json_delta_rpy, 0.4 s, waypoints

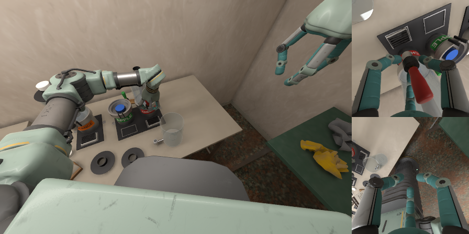R 383 -253 1352, 0 0 -100, -82 -58 0, 32, tips 0 -24 147, 21 12 146, -21 12 146. L 544 210 1007, 11 30 -95, -65 74 16, 43, tips 0 29 147, 25 -15 146, -25 -15 147. Base. Camera 100 6 1527, 58 6 -81, 10 -100 0

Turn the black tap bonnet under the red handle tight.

{"right": {"position": {"x": -0.4, "y": 0.5, "z": 0.2}, "rotation": {"roll": -0.1, "pitch": 0.0, "yaw": 0.0}, "grip": 0.22, "index": {"index_x": 0.3, "index_y": 0.1, "index_z": 0.1}, "middle": {"middle_x": 0.6, "middle_y": 0.9, "middle_z": -0.6}}, "left": {"position": {"x": -0.4, "y": 0.6, "z": -0.1}, "rotation": {"roll": 0.0, "pitch": 0.1, "yaw": -0.7}, "grip": 0.24, "thumb": {"thumb_x": 0.0, "thumb_y": -5.0, "thumb_z": 0.0}, "index": {"index_x": -3.0, "index_y": 2.0, "index_z": 0.0}, "middle": {"middle_x": 4.0, "middle_y": 3.0, "middle_z": 0.0}}}
